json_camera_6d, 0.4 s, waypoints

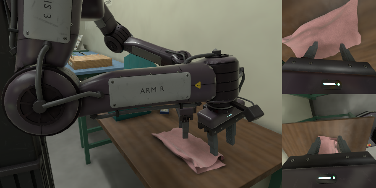R 215 135 506, 21 88 43, -86 37 -34, 50. L 166 141 750, 8 93 37, 1 -37 93, 64. Base. Camera 446, 0 -94 -33
{"right": {"position": [0.215, 0.135, 0.506], "rotation": [0.458, 0.300, -0.837, -0.863, 0.374, -0.338], "gripper": 0.050}, "left": {"position": [0.166, 0.141, 0.750], "rotation": [-0.997, 0.069, 0.034, 0.006, -0.369, 0.929], "gripper": 0.064}, "base": [0.000, 0.000, 0.000]}

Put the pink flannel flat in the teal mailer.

{"right": {"position": [0.216, 0.135, 0.504], "rotation": [0.457, 0.299, -0.837, -0.864, 0.373, -0.338], "gripper": 0.050}, "left": {"position": [0.178, 0.180, 0.742], "rotation": [-0.895, 0.157, -0.417, -0.445, -0.292, 0.846], "gripper": 0.064}, "base": [0.000, 0.000, 0.000]}
